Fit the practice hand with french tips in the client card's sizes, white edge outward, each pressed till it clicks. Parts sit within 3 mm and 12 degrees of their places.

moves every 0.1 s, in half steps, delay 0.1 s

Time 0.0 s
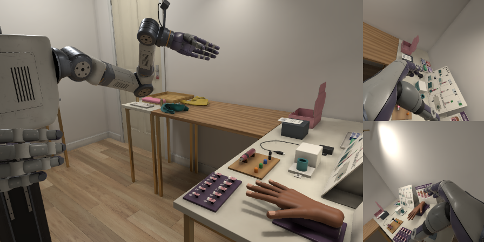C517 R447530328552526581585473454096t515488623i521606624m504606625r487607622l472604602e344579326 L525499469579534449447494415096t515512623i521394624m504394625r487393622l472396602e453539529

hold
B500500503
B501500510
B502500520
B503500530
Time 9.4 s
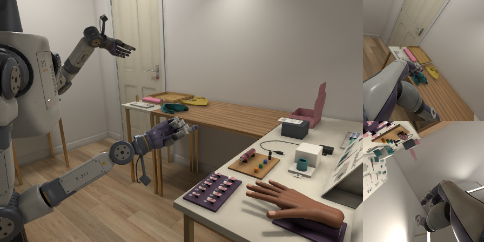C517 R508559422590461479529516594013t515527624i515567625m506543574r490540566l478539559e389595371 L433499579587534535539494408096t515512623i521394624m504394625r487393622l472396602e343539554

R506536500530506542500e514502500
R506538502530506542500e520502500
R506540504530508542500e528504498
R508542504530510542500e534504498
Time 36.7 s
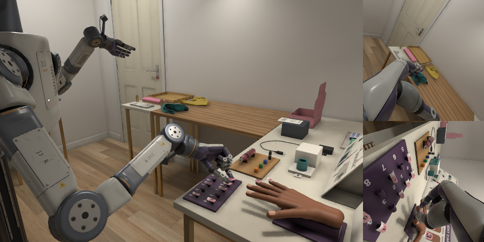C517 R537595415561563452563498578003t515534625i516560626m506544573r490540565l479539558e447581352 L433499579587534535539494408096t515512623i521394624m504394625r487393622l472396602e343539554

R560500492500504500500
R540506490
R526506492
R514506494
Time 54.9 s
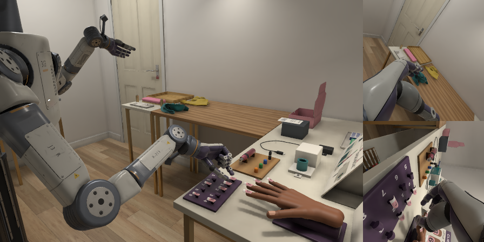C517 R538601428565561454558500581014t515527625i515567626m507544574r490541566l478539559e451579360 L433499579587534535539494408096t515512623i521394624m504394625r487393622l472396602e343539554

R496516512
hold
hold
hold
R502514500
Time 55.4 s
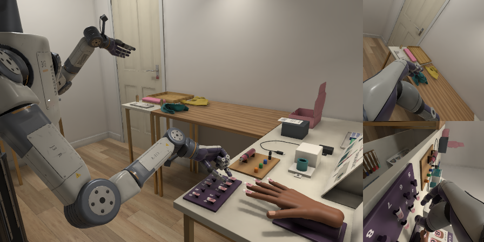C517 R537604431565561454559498581014t515527625i515567626m507544574r490541566l478539559e450580362 L433499579587534535539494408096t515512623i521394624m504394625r487393622l472396602e343539554

R502526500
R502530500
R500522500
R500512500
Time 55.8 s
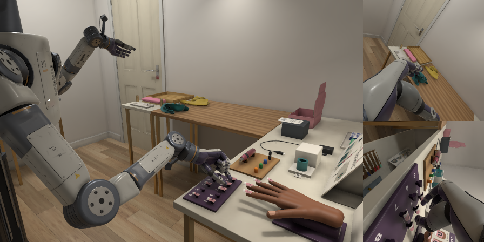C517 R537608430565561454559498581014t515527625i515567626m507544574r490541566l478539559e449581363 L433499579587534535539494408096t515512623i521394624m504394625r487393622l472396602e343539554

hold
R500500500
hold
hold
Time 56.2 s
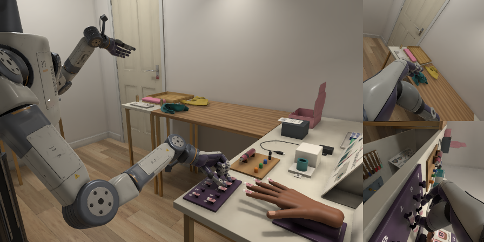C517 R537609430565561454559498581014t515527625i515567626m507544574r490541566l478539559e449581363 L433499579587534535539494408096t515512623i521394624m504394625r487393622l472396602e343539554

hold
Rt500507500i500493500
hold
Rt500506500i500493500
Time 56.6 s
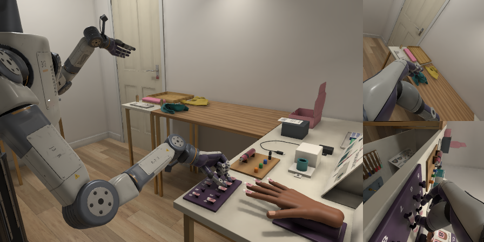C517 R537609430565561454559498581012t515528625i515565626m507544574r490541566l478539559e449581363 L433499579587534535539494408096t515512623i521394624m504394625r487393622l472396602e343539554

Rt500506500i501493500
Rt501502499i501496499
Rm500499499
Rr500500499l500500499
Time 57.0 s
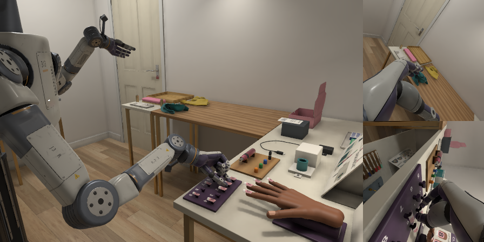C517 R537609431565561454559498581004t515533625i516560627m507544574r490541566l478539559e449581363 L433499579587534535539494408096t515512623i521394624m504394625r487393622l472396602e343539554

Rt500502499i500498499
hold
hold
hold
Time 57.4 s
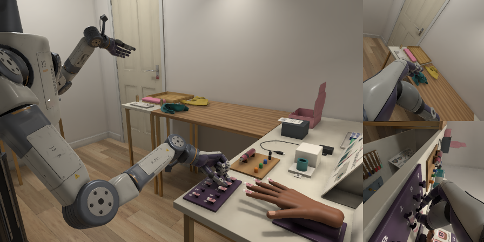C517 R537609430565561454559498581004t515532624i516560626m507543573r490541565l478539558e449581363 L433499579587534535539494408096t515512623i521394624m504394625r487393622l472396602e343539554

R500492498
R500480496
R502464488
R506456476
